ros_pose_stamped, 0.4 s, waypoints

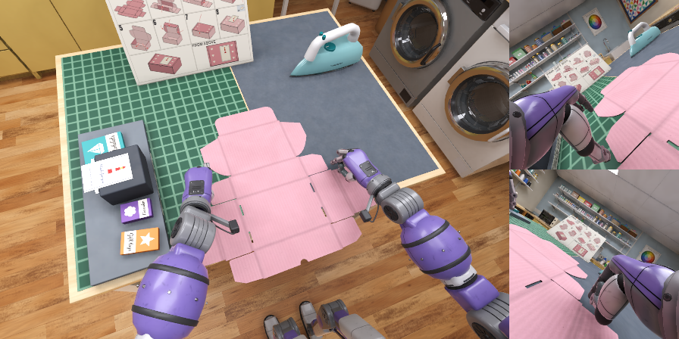R 479 -149 25, 56 11 -82, 80 16 57, 0, tips 22 44 81, 17 48 124, 6 44 75, -10 40 66. L 516 230 44, 35 -8 -93, -91 21 -36, 53, tips 15 0 124, 15 -93 126, 6 -44 74, -10 -40 66. Base. Camera 222 236 719, 40 -19 -90, -32 -95 6
right_pose: {position: {x: 0.4785, y: -0.1488, z: 0.0248}, orientation: {x: 0.607, y: 0.736, z: 0.230, w: 0.192}}
right_gripper: {position: 0.0000}
right_thumb: {thumb_x: 0.0215, thumb_y: 0.0445, thumb_z: 0.0807}
right_index: {index_x: 0.0172, index_y: 0.0477, index_z: 0.1244}
right_middle: {middle_x: 0.0064, middle_y: 0.0437, middle_z: 0.0745}
right_ring: {ring_x: -0.0102, ring_y: 0.0399, ring_z: 0.0660}
left_pose: {position: {x: 0.5165, y: 0.2301, z: 0.0445}, orientation: {x: -0.611, y: 0.771, z: -0.141, w: 0.112}}
left_gripper: {position: 0.0534}
left_thumb: {thumb_x: 0.0150, thumb_y: 0.0000, thumb_z: 0.1242}
left_index: {index_x: 0.0151, index_y: -0.0933, index_z: 0.1258}
left_middle: {middle_x: 0.0063, middle_y: -0.0435, middle_z: 0.0742}
left_ring: {ring_x: -0.0100, ring_y: -0.0403, ring_z: 0.0662}
base: {forward: 0.0000, left: 0.0000, turn_left: 0.000}

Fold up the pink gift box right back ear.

right_pose: {position: {x: 0.5066, y: -0.1594, z: 0.0705}, orientation: {x: 0.638, y: 0.697, z: 0.326, w: 0.031}}
right_thumb: {thumb_x: 0.0220, thumb_y: 0.0446, thumb_z: 0.0809}
right_index: {index_x: 0.0167, index_y: 0.0476, index_z: 0.1248}
right_middle: {middle_x: 0.0062, middle_y: 0.0434, middle_z: 0.0749}
right_ring: {ring_x: -0.0102, ring_y: 0.0399, ring_z: 0.0659}
left_pose: {position: {x: 0.4430, y: 0.1795, z: 0.0757}, orientation: {x: -0.513, y: 0.854, z: -0.076, w: 0.051}}
left_gripper: {position: 0.0536}
left_thumb: {thumb_x: 0.0149, thumb_y: 0.0000, thumb_z: 0.1242}
left_index: {index_x: 0.0151, index_y: -0.0935, index_z: 0.1258}
left_middle: {middle_x: 0.0063, middle_y: -0.0435, middle_z: 0.0743}
left_ring: {ring_x: -0.0100, ring_y: -0.0403, ring_z: 0.0664}
base: {forward: 0.0001, left: 0.0000, turn_left: 0.000}
